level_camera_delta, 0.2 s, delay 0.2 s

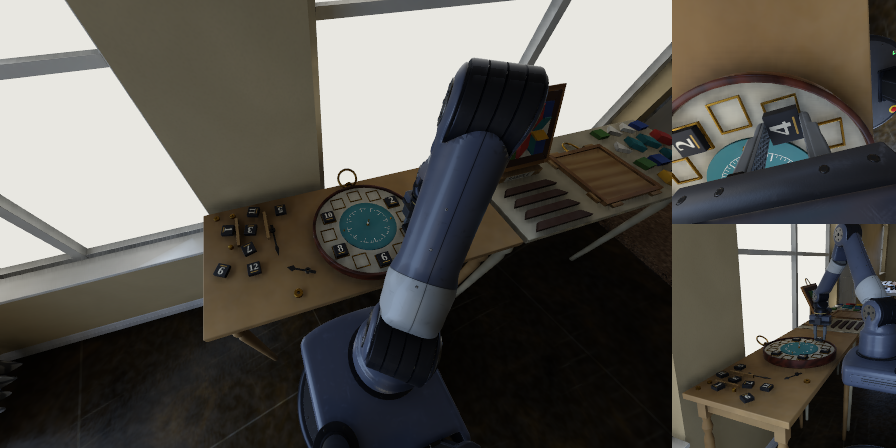R 244 664 468, -1 100 0, 30 0 -95, 39. Base. Camera 734, 0 81 58, 100 0 0

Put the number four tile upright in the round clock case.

R503510501500499500490 B500500500
